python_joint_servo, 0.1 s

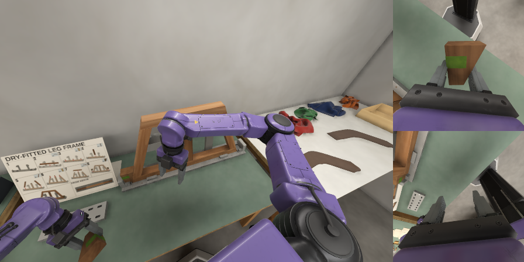R joints 92 45 98 118 72 107 91, 390 -76 309, -12 21 -97, -78 -63 -3, 66. L joints 55 66 108 103 -47 -105 83, 396 267 121, -36 -29 -88, -32 93 -18, 50. Torso joints 755. Base. Head -28 42. Camera 125 -39 758, 66 -35 -67, -47 -88 0
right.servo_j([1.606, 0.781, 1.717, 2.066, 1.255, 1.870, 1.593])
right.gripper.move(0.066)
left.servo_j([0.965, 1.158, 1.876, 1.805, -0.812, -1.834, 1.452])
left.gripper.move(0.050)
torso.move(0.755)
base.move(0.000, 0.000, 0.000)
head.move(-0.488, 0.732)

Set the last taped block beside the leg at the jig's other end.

right.servo_j([1.522, 0.600, 1.784, 2.117, 1.201, 1.689, 1.638])
left.servo_j([0.966, 1.155, 1.846, 1.835, -0.481, -1.695, 1.772])
left.gripper.move(0.040)
